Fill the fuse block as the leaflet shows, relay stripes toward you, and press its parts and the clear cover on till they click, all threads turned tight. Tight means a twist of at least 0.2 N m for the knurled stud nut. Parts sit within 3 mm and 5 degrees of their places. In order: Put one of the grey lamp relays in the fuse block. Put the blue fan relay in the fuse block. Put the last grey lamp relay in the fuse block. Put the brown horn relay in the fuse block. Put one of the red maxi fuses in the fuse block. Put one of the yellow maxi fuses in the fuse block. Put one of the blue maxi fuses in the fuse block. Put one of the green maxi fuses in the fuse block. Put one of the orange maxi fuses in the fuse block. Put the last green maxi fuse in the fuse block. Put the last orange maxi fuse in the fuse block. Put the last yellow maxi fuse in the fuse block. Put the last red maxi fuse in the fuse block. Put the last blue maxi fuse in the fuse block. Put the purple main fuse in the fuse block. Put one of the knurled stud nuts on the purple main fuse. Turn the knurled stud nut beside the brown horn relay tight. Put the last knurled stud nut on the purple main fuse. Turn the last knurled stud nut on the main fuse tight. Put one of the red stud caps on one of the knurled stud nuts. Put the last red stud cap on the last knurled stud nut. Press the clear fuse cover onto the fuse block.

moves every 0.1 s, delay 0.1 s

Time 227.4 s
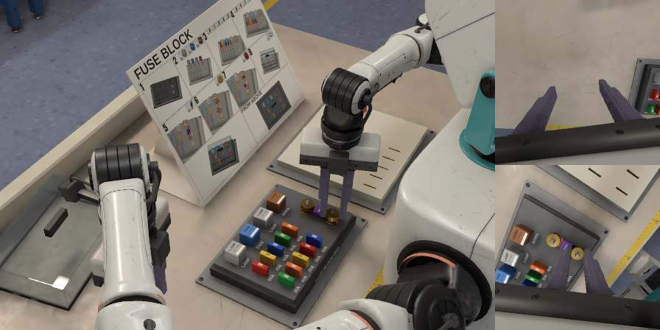C541 R535724478500600500599500484023e583668534 L460699404500600500533500594081e478635331

R500500501500500500508
hold
hold
R500500500500497500500
R500500499500486500500
R500500499500473500500
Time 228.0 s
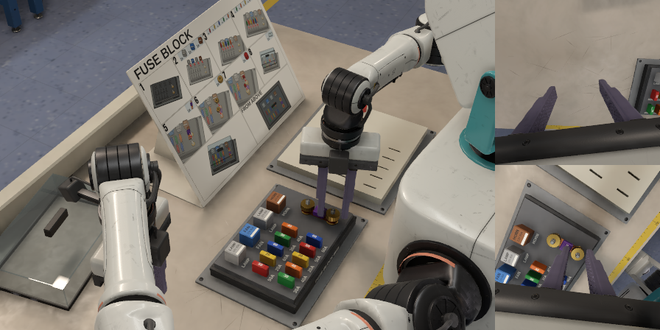C541 R534724478500600500599500488031e583668534 L460699404500600500533500594081e478635331

R500500500500459500500
R500500500500450500500
R500500500500446500500e501496501
R500500500500445500500
R500500500500445500500
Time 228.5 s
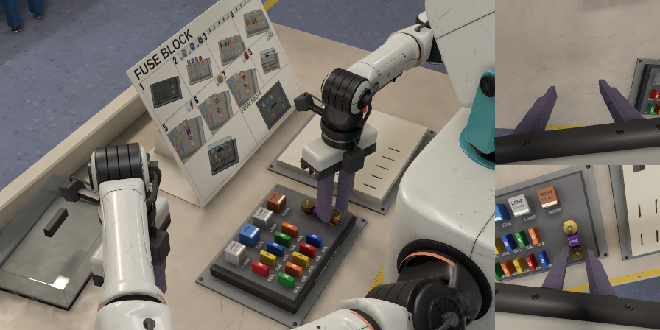C541 R534724478500600500574500567031e583667534 L460699404500600500533500594081e478635331

R500501500500445500500
R500500500500445500500
R500500500500445500500
R500500500499445500500
R500500500499445500500
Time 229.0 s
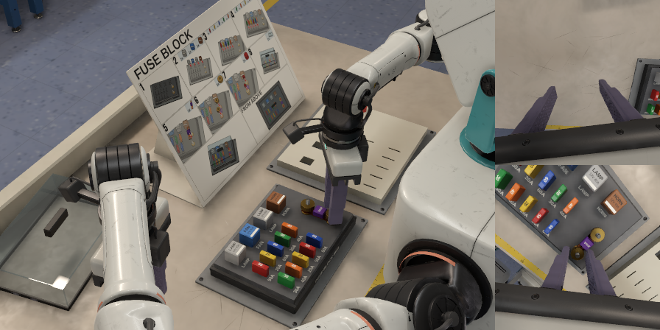C541 R534724478500600500479500598031e583666534 L460699404500600500533500594081e478635331

R500500500500445500500
R500500500500445500500
R500500500500445500500e500494501
R500500500500445500500
R500500500500445500500
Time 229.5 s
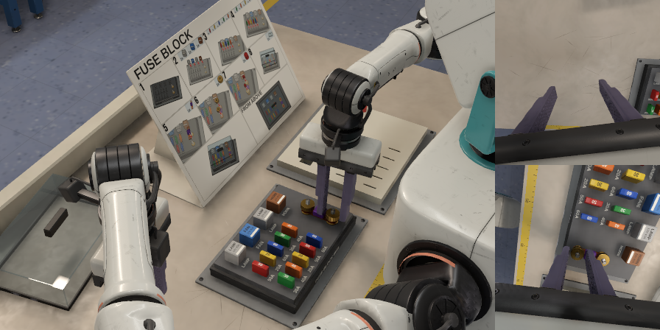C541 R534725478500600500405500531031e583664535 L460700404500600500533500594081e478635331

R500499500500445500500
R500500500500445500500
R500500500500445500500
R500500500500445500500 L500500500
R500500500500444500500
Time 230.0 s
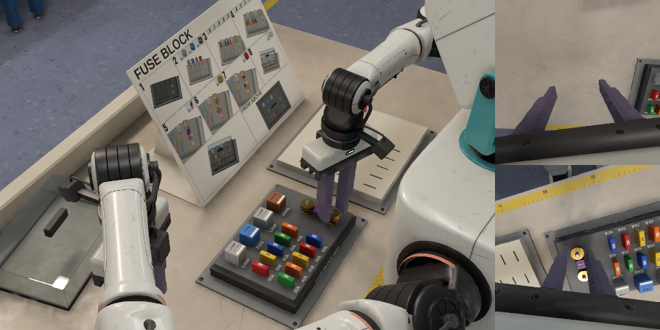C541 R534724478500600500425500434031e583664535 L460699404500600500533500594081e478636331

R500500500500444500500
R500500500500445500500
R500500500500445500500e500496500
R500500500500447500500
R500500500501455500500
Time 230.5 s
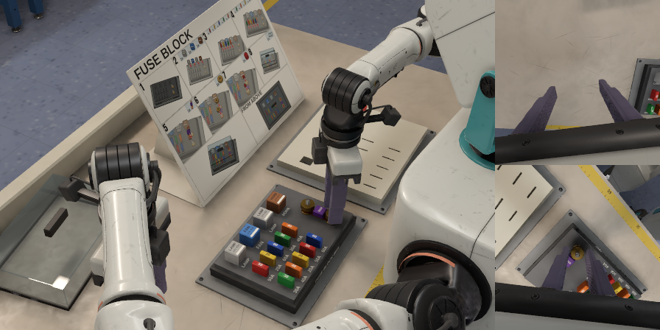C541 R534724478500600500520500402031e583663535 L460699404500600500533500594081e478635331

R500501500501466500500
R500500500500481500500
hold
R500500500500499500500
hold
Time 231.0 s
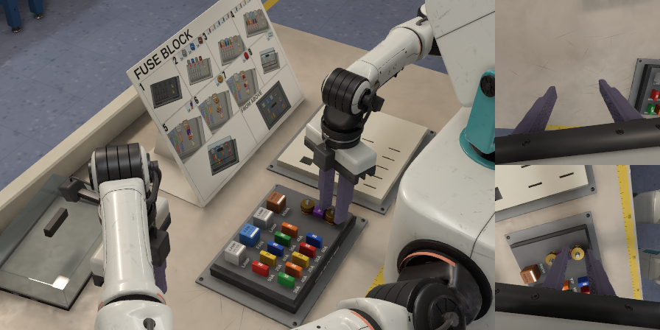C541 R534724478500600500559500419031e583663535 L460699404500600500533500594081e478635331

hold
R500500500500500500469
hold
hold
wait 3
R500500501500503500500
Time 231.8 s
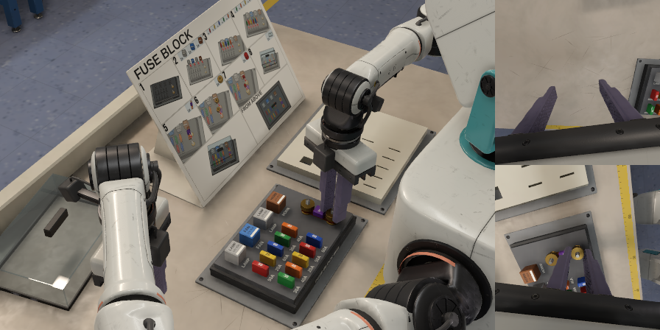C541 R534724478500600500559500419023e583663535 L460699404500600500533500594081e478635331

R500500501500514500500
R500500501500527500500
R500500500500541500500
R500500500500550500500
R500500500500554500500
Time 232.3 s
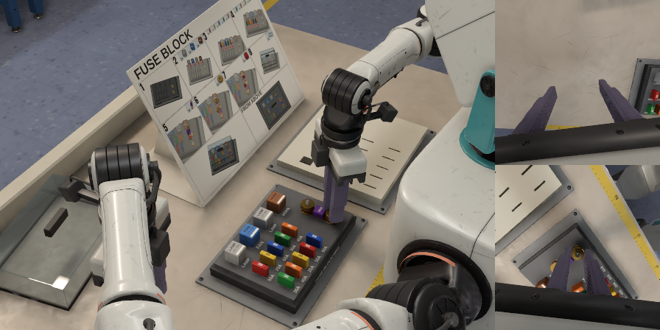C541 R534724478500600500514500401023e583663535 L460699404500600500533500594081e478635331

R500500500500555500500
R500500500500555500500e501498501
R500500500500555500500
R500500500500555500500
R500500500500555500500
